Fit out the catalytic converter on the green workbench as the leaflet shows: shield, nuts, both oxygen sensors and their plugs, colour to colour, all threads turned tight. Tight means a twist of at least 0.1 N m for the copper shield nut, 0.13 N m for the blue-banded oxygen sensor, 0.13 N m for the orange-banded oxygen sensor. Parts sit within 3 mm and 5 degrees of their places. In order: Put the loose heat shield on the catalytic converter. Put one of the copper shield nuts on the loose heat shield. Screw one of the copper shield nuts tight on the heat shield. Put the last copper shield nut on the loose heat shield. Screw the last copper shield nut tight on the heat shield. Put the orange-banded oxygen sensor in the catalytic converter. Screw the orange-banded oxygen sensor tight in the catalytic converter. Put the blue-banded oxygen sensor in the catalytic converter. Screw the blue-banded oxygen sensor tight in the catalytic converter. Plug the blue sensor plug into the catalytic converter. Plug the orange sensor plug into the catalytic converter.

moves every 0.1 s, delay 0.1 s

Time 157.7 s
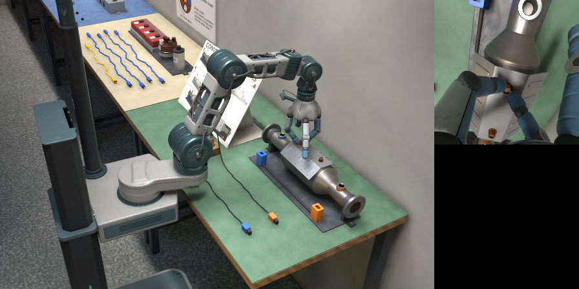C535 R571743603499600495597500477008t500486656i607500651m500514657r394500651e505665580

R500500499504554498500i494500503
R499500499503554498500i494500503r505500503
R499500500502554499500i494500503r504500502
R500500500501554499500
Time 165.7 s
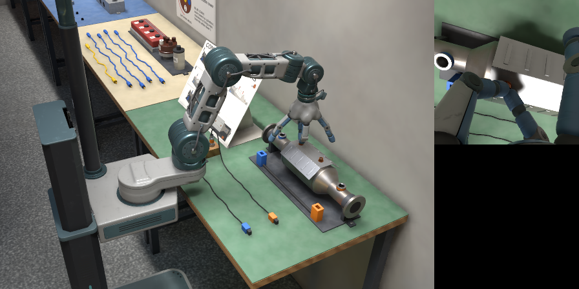C535 R571742602500600500499500400000t500491652i611500648m500507652r388500648e503664582

Rt500483506i513500490m500520506r487500490
Rt500485505m500513504
Rt500493502m500506501
Rm500503501
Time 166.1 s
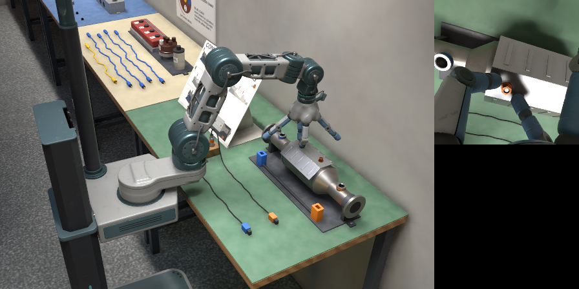C535 R570742602500600500499500400029t500476657i623500639m500524657r376500638e503664582

Rt500503499m500494498r501500500
Rt500510496i497500502m500484493r503500503
Rt500517491i494500505m500474486r507500506
Rt500516491i493500506m500476486r507500506
Rt500493504i503500497m500510505r497500498
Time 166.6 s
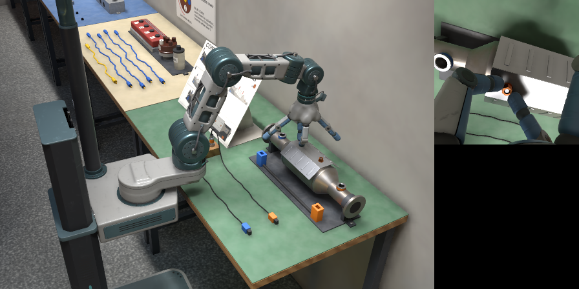C535 R570743602500600500498500400009t500485653i620500642m500513653r380500642e503664582

R500497501t500482505m500521506
R501493501t500480506m500524506
R500487500t500488502m500515503
R500481499t500499500m500503500
